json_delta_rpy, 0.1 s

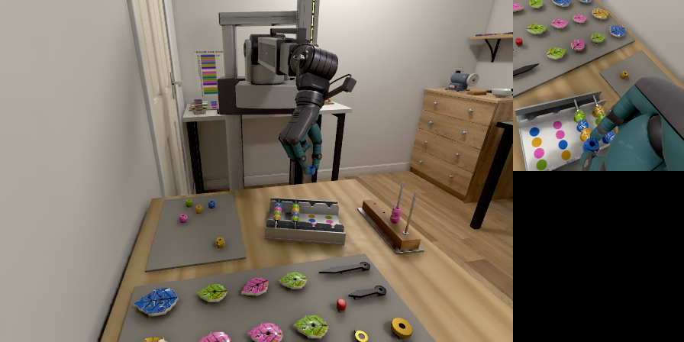R 680 90 133, 6 31 -95, 58 -79 -22, 0, tips 15 33 121, 16 61 122, 7 33 70, -8 29 64, -17 31 56. Camera 1247 -14 372, -92 -3 -40, -2 100 -2

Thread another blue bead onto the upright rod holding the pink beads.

{"arm": {"position": {"x": 4.8, "y": 18.3, "z": 3.8}, "rotation": {"roll": -0.8, "pitch": -1.4, "yaw": -3.2}}}
